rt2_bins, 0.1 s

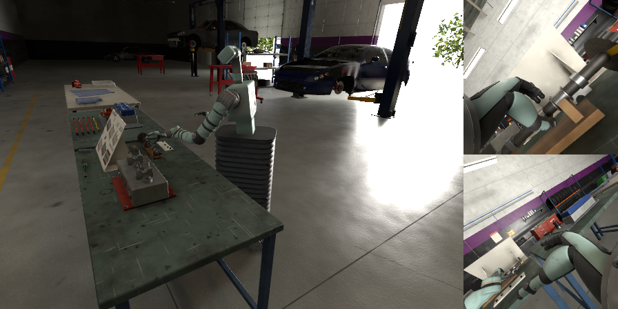R 403 -276 149, 21 98 -5, 98 -20 9, 81, tips 13 -10 103, 18 89 104, 3 90 105. L 617 195 60, 52 53 -67, -47 -48 -74, 42, tips 13 -12 104, 18 -67 105, 3 -66 105. Base. Camera -255 1703 666, 18 -91 -38, -98 -20 2

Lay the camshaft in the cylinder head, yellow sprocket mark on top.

0 128 128 128 128 128 128 0 128 128 128 128 128 128 128 128 128 128 129 127 128 128 128 123 128 128 128 128 128 128 128 128 128 128 128 128
